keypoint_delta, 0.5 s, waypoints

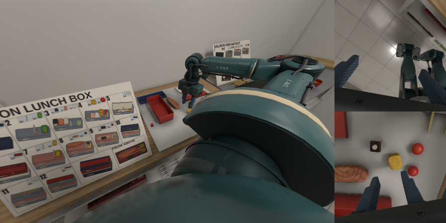R 109 362 468, 0 100 0, 71 0 -70, 39. L -393 221 -202, 0 100 0, 60 0 80, 110. Base. Head -53 42. Camera 445, 0 67 74, 100 0 0

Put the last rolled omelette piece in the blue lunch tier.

R519519499503500506496501499 L500500500
